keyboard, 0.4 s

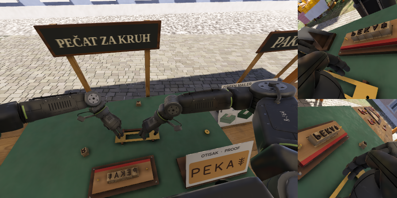R 5 502 232, -1 100 0, -95 -1 -30, 40, tips 13 13 104, 20 66 105, 5 66 105, -8 34 56, -18 33 50. L -175 515 254, 0 100 -1, -84 0 54, 66, tips 13 0 104, 20 -78 105, 5 -78 105, -8 -33 56, -18 -32 50. Base. Camera 611, 0 73 69, 100 0 0

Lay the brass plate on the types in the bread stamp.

R> d52 r1 w50 e18 L> d57 f7 w7 e30 x1
